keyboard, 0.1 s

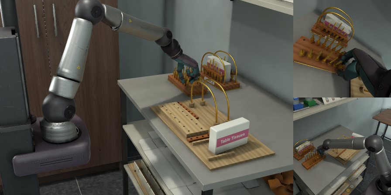R 178 608 1554, 1 100 2, 99 -1 16, 20, tips 15 29 124, 24 64 125, 7 64 125, -10 41 65, -22 39 58. Base. Camera 668, 0 41 91, 100 0 0

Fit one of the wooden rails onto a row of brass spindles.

> r7 x1 ring 0 -1 1
